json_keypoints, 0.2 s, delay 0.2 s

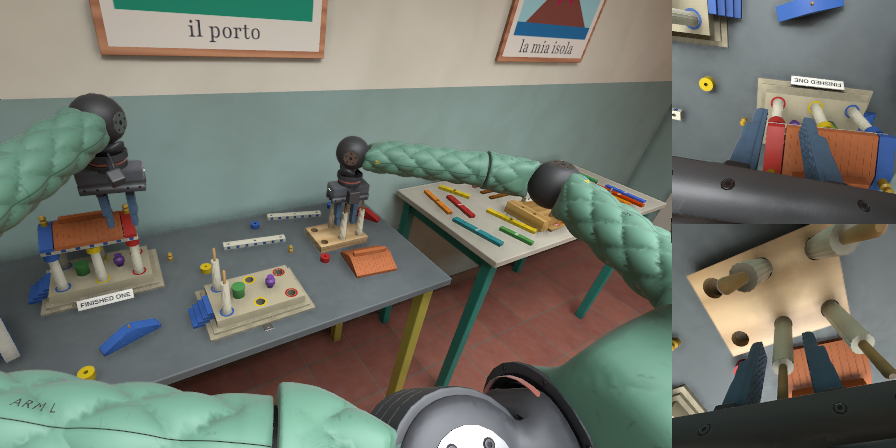R 834 134 85, 0 0 -100, 17 -98 0, 36. L 665 660 211, 0 0 -100, -17 98 0, 32. Camera -58 411 651, 82 -23 -53, -21 -97 9
{"right": {"points": [833.9, 133.8, 205.3, 828.6, 161.4, 85.3, 838.4, 106.0, 85.3]}, "left": {"points": [664.9, 660.2, 331.3, 660.8, 685.9, 211.3, 669.9, 634.3, 211.4]}}

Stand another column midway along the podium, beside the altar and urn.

{"right": {"points": [834.0, 133.7, 205.5, 831.8, 143.6, 85.5, 835.3, 123.7, 85.5]}, "left": {"points": [665.0, 660.1, 331.4, 660.9, 685.8, 211.4, 670.0, 634.2, 211.4]}}
